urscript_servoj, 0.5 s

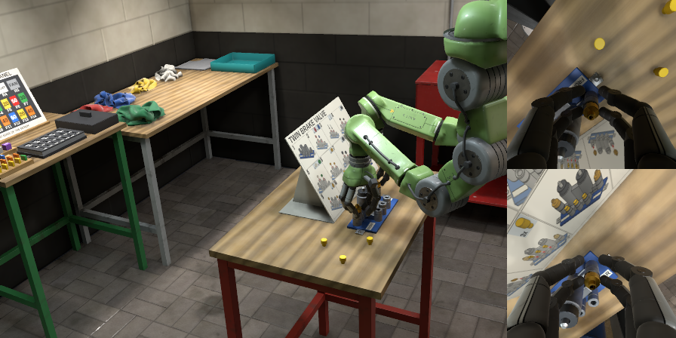R joints -3 -27 62 72 128 137 -95, 431 -182 66, -1 0 -100, -70 -72 1, 20, tips 18 -18 146, 18 18 146, -18 20 147, -18 -19 147. L joints -29 -15 43 83 122 145 17, 403 19 66, 0 0 -100, 69 72 0, 19, tips 19 18 146, 18 -18 147, -18 -20 147, -18 19 147. Torso joints 805. Base. Camera -116 1402 882, 49 -77 -41, -86 -50 -9
servoj([-0.0465, -0.4706, 1.0778, 1.2596, 2.2364, 2.3928, -1.6592]) # right
rq_move(215) # right
set_thumb([0.018, -0.018, 0.146]) # right
set_index([0.018, 0.018, 0.146]) # right
set_middle([-0.018, 0.020, 0.147]) # right
set_ring([-0.018, -0.019, 0.147]) # right
servoj([-0.5073, -0.2544, 0.7536, 1.4535, 2.1233, 2.5393, 0.2997]) # left
rq_move(216) # left
set_thumb([0.019, 0.018, 0.146]) # left
set_index([0.018, -0.018, 0.147]) # left
set_middle([-0.018, -0.020, 0.147]) # left
set_ring([-0.018, 0.019, 0.147]) # left
set_torso([0.805])
set_base([0.000, 0.000, 0.0000])

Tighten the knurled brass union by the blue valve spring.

servoj([-0.0356, -0.4632, 0.9881, 1.3777, 2.1877, 2.4551, -1.1349]) # right
rq_move(255) # right
set_thumb([0.018, 0.012, 0.131]) # right
set_index([0.018, -0.023, 0.121]) # right
set_middle([-0.018, -0.024, 0.119]) # right
set_ring([-0.018, 0.024, 0.119]) # right
servoj([-0.4811, -0.2877, 0.8536, 1.3562, 2.1747, 2.4764, -0.2656]) # left
rq_move(255) # left
set_thumb([0.019, -0.008, 0.133]) # left
set_index([0.018, 0.018, 0.126]) # left
set_middle([-0.018, 0.019, 0.125]) # left
set_ring([-0.018, -0.018, 0.125]) # left
set_base([0.000, 0.000, 0.0001])
